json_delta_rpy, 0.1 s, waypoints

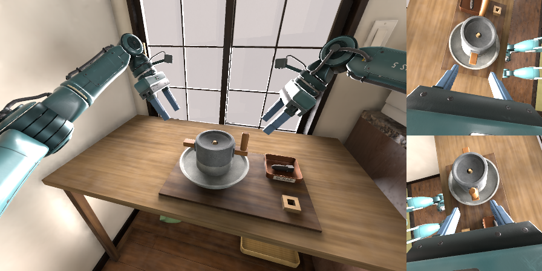R 548 -120 236, 7 52 -85, 99 -13 1, 70. L 588 179 238, -7 -51 -86, -99 13 1, 70. Base. Head 7 32. Camera 118 12 448, 84 11 -53, 13 -99 0

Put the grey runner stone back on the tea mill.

{"right": {"position": {"x": -0.7, "y": -5.8, "z": 13.4}, "rotation": {"roll": -0.2, "pitch": 0.3, "yaw": 0.1}}, "left": {"position": {"x": 1.1, "y": 5.7, "z": 13.6}, "rotation": {"roll": -0.4, "pitch": -0.6, "yaw": 0.0}}, "base": {"forward": 0.3, "left": 0.0, "turn_left": 0.0}, "head": {"pan": 0.6, "tilt": -0.6}}
